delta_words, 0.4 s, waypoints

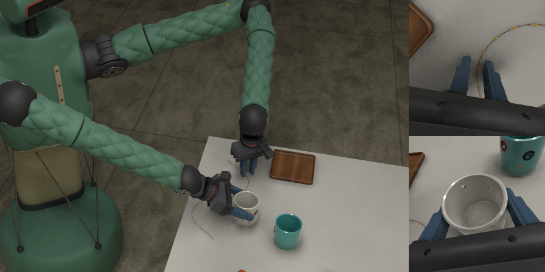R 169 1241 1228, 86 50 4, 4 0 -100, 74. L 181 1272 1414, 0 100 0, -92 0 -40, 20. Camera 2110, 2 62 78, 100 -3 0

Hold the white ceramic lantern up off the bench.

R right 0 tipaway 0 close 10 L down 9 tipaway 0
